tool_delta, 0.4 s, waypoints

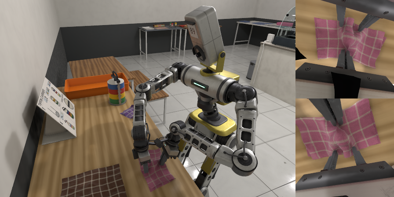R -19 727 650, 9 100 2, 27 0 -96, 46. L 67 724 672, -33 94 -9, -26 0 96, 3. Base. Camera 760, 0 48 88, 100 0 0

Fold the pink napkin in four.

R511502508500500500496 L500500500500500500502 B500500500
